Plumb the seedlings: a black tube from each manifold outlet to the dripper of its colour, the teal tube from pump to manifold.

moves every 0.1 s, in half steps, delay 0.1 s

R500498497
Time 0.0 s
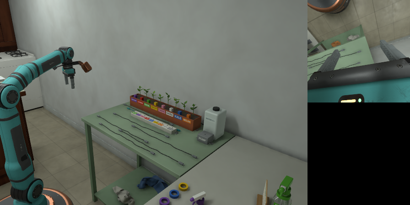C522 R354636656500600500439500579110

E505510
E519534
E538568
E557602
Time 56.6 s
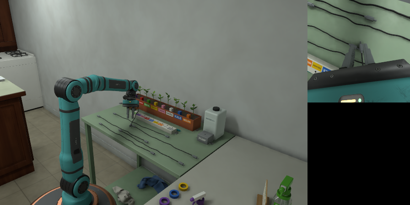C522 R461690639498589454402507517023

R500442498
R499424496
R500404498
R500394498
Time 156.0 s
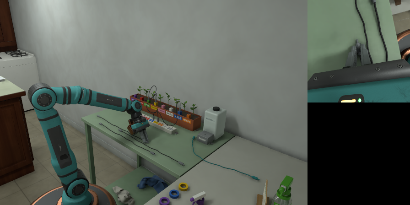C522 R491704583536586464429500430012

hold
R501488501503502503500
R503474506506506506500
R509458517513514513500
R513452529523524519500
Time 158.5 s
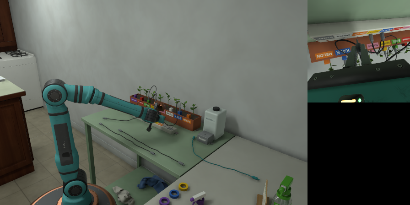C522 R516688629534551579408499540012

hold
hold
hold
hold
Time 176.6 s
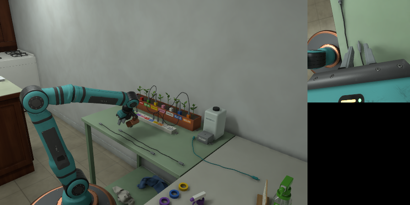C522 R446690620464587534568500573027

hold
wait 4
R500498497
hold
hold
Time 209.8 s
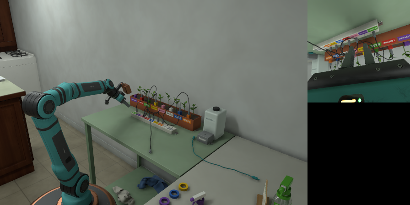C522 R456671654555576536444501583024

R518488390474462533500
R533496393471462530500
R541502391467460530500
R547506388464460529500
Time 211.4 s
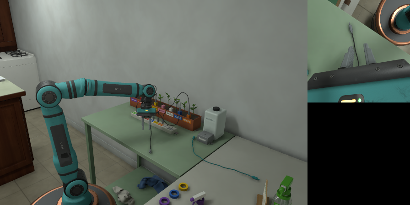C522 R493678572501592462400499496027

R544510432478484497500
R528506456486490497500
R515502478
hold
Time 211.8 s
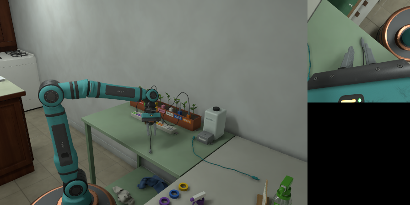C522 R501680561506587451401499487027

hold
hold
R495520491500504500500
R492546485500510500500
R487576476500518500500
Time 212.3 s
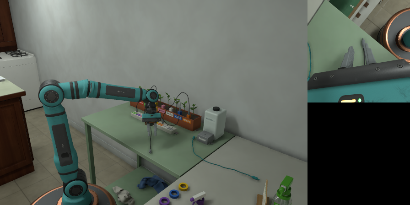C522 R501681560506587451401500487027

R487590474500522498500
R488586479500518500500
R490570488500512500500
R494548494
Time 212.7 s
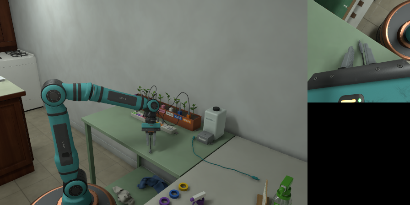C522 R499696556501587450400500499027

R498532498
R498518500
R498508500
hold
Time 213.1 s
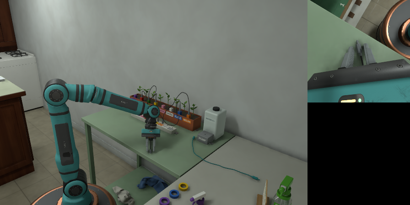C522 R498704556499587450400500501027

R498498500500500500473
hold
hold
hold
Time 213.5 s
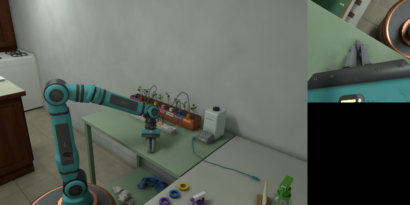C522 R498704556499587450400500501013

hold
hold
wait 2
R498482502
R500462506502500498500
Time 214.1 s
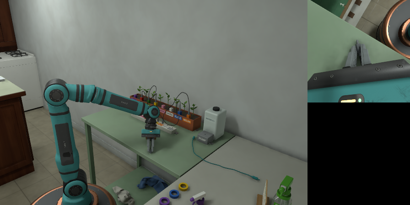C522 R498704556499587450400500501012

R502436524510502498500
R505422544520506500500
R511414576532510499500
R517414602542514499500
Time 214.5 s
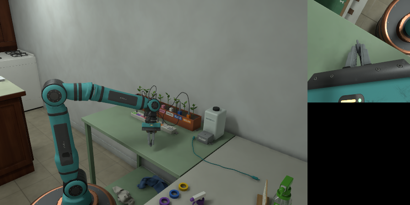C522 R499693561499590457400500503012

R519422619548516496500
R521434627552516495500
R520446631556516493500
R522454632557518491500
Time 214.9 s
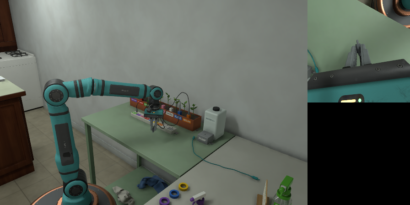C522 R503680582498599485401500513012

R521458632559518489500
R521462632559518488500
R521466633560518486500
R522468632560520484500
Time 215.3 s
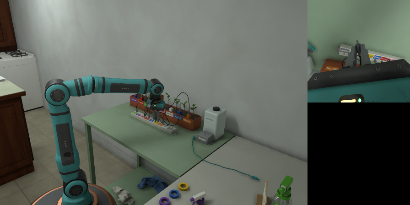C522 R507672606505598520403500524012

R522470633557520481500
R522472633556520479500
R522474636554518478500
R522476639554518478500
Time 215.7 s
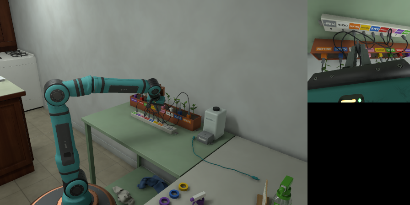C522 R512667631519584551407500535012

R524482643551516478500
R523488642547516478500
R520500631539514480500
R516510612532512484500
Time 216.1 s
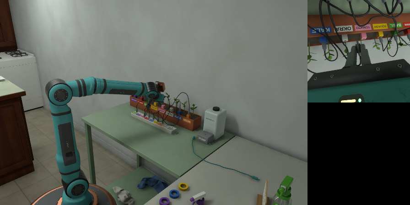C522 R516664656535562570411500545012

R511524578521506489500
R506530545512504493500
R503524519
hold
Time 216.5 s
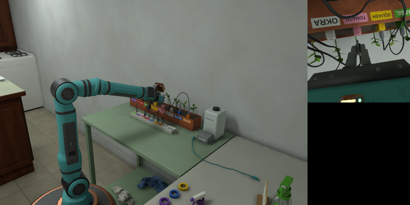C522 R518668670542551575413500549012

hold
hold
R503506510503500498500
R509514520505500497500
R512516530
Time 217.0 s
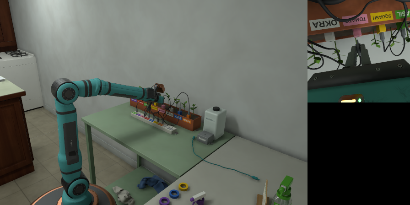C522 R519669671542550576413500549012

R512510530
R509502520
R505500509
R501502502
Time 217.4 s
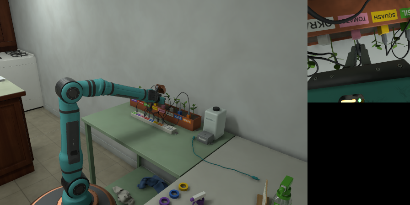C522 R521672676543548576413500549012

R498506501
R498512501
R497516499
R497520499
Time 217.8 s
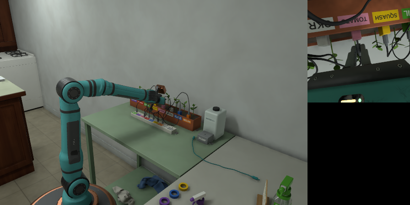C522 R522673676543548577413500549012

R498528501497500502500
R499530503493498504500
R499536503
R499536503
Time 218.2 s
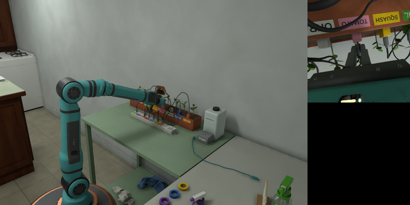C522 R522674676544547577413501549012

R499534503494500506500
hold
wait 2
R498512501497500504500
R497498499499500503500
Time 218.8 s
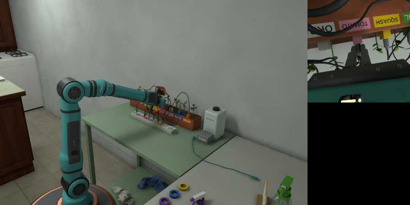C522 R522676676543547577413501549012

R497496499
hold
hold
R497496499500500500512
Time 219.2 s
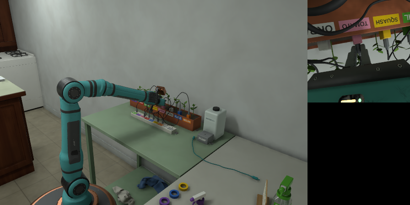C522 R522676676543548577413500549012

R496496497
R490488487
R484478472
R473458451500504500500
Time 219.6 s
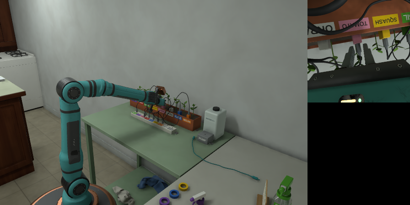C522 R521675675543548576413500549024

R463440434498508501500
R454418418497516502500
R447406413497522502500
R436408434497526502500
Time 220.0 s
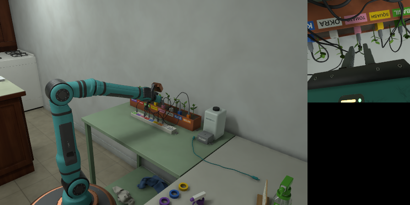C522 R514664663547549573416500554024

R425420464497526502500
R422438495495524504500
R425454519495522504500
R429468534497520503500
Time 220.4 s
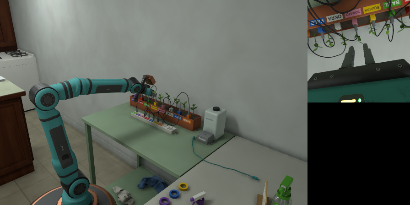C522 R501650657557552564425500567024

R430476542497520503500
R427478552497522503500
R423480560499526504500
R419482570499528504500
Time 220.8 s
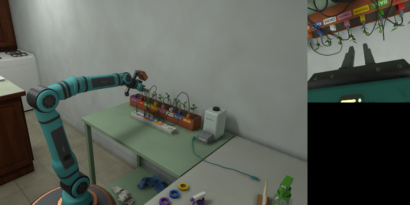C522 R488646666564554555435500576024

R414484579497532503500
R408484586496534505500
R405490595497536505500
R403490601499538506500
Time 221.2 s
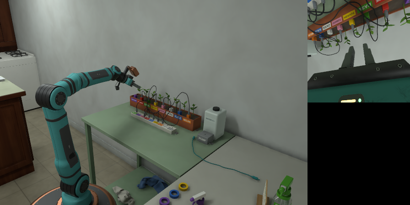C522 R472643680572557540451500587024

R403494605499540506500
R403494606499540508500
R405498608497540508500
R409500610498540508500
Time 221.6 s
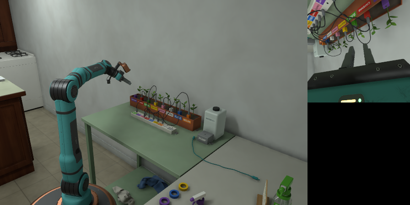C522 R455642699577560521474500597024

R412504615498540508500
R418508618499540508500
R425512621499538508500
R437518624500538508500
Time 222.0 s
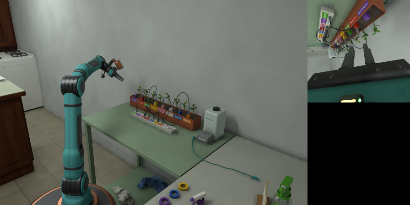C522 R439643721577563500499500600024

R457528627500536508500
R480540626501536508503
R519556619501534508500
R555568605501532506500
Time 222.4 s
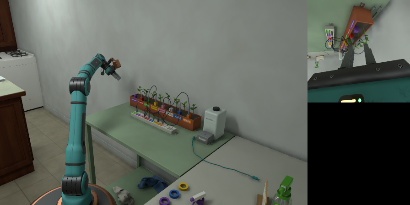C522 R431649744572567483522500597027

R581580591501530506500
R589586579502528506500
R583586564503524503500
R571580546503520501500
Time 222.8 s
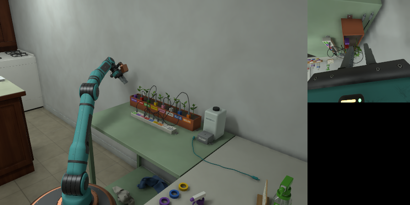C522 R444663761565570471540501592027

R552564527503512501500
R538548513
R520526503
R506510499500500500500
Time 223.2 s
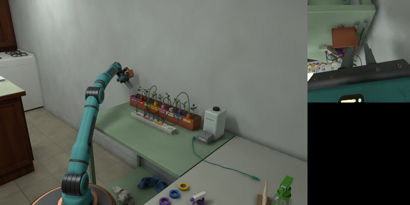C522 R453675767562571467547500588027

hold
hold
hold
hold
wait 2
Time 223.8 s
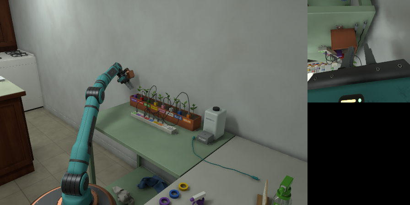C522 R454676767562571467547500588027

R500494496
hold
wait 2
R508516494500506500500
R517536489500512500500
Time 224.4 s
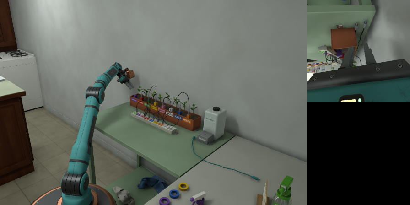C522 R454676767562571467547500588027

R532564483500522500500
R540578477500528500500
R544584473500528500500
R541582474500520500500
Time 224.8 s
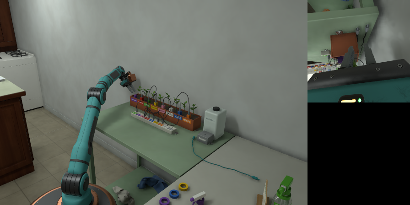C522 R459686765558571460557500582027

R533564477500512500500
R525548480
R517532483
R514524486
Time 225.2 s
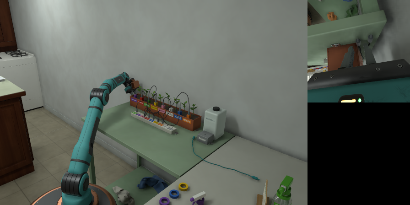C522 R465699761554570454565500576027

R509514489
R506508492
hold
hold
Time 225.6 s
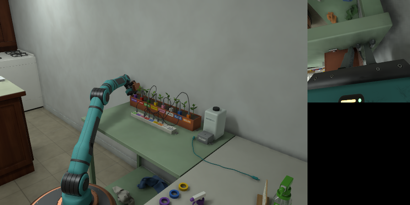C522 R467703759554571454565500576027

R500498497500500500473
hold
hold
hold
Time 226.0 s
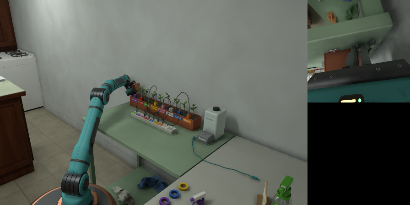C522 R467704759554571454565500576012

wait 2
R497480500
R494458502
R488422505
R482394507500498500500
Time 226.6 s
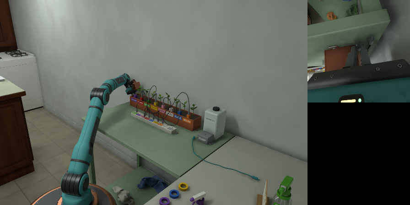C522 R467700760554571454565500576012

R481364511499490498500
R479346515499480496500
R475336517497466493500
R472334519494456489500
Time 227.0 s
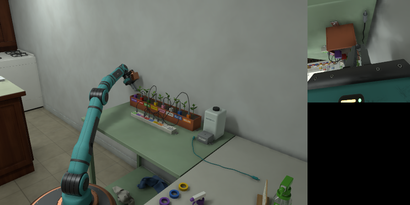C522 R464676762558570458559500581012

R471338515494448487500
R470340508494444485500
R467340500497442484500
R463340492498440482500
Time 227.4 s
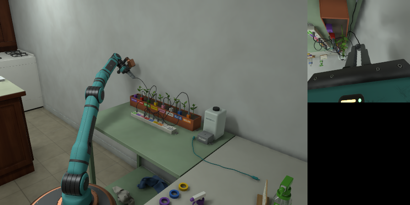C522 R458647765573564476530501595012

R461344488499440482500
R460346482501440482500
R460346479503440482500
R460346478504440484500
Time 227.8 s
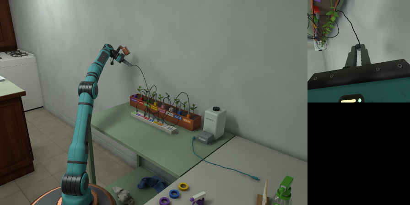C522 R452619763583555505494500600012

R460346478505438486500
R460348478504438489500
R458350473505436491500
R452356463505438493500
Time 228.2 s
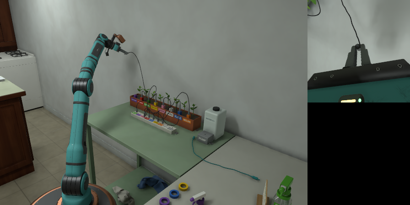C522 R444592759580548536458501591012

R435376439504442497500
R416404412502450501500
R399444385499464504500
R395476369495476506500
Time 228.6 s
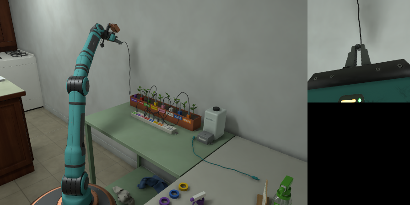C522 R432572748564546561431500572012

R398502359491480508500
R409512352491480508500
R425516345489476509500
R439516340489470509500
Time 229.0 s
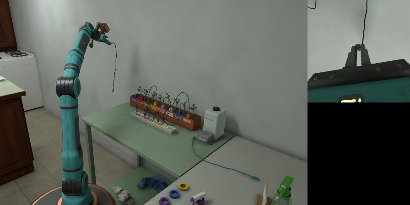C522 R415572723554551567422500562012

R457518337489462508500
R473518337490456507500
R493524336490454506500
R508532343489452505500
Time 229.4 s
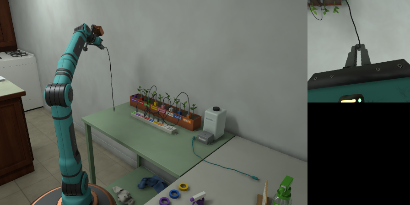C522 R407576694534557574409500542012

R523540363491456504500
R531544384491460503500
R540546403490464502500
R545552416490466500500
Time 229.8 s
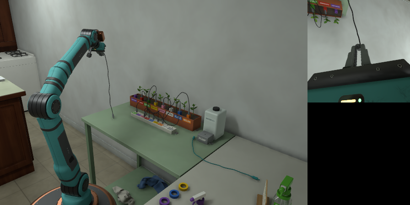C522 R412584670512562577401500516012

R550554421492468499500
R555558426492470499500
R560560429494472500500
R564566433492472500500
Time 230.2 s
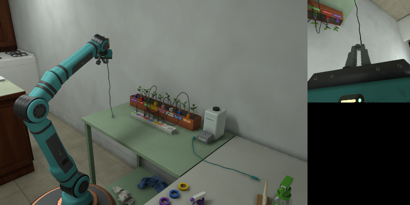C522 R421594656497566575400500495012

R569572433492472499500
R572580430492472497500
R577588425494474499500
R580600420494474499500
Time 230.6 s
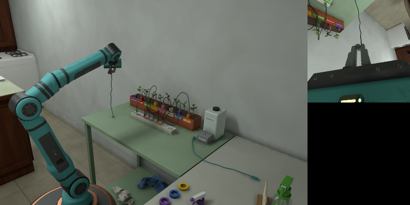C522 R434607643484568571402500478012

R585610416494474499500
R587618415494474498500
R586622415494476498500
R583624416496478499500
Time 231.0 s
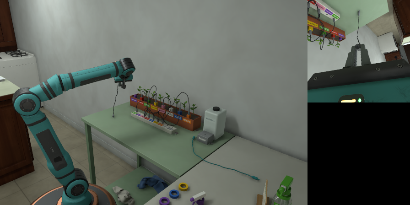C522 R450627628473569567407500463012

R584626416496480498500
R583626417496482500500
R582628418496482500500
R579630420496482500500
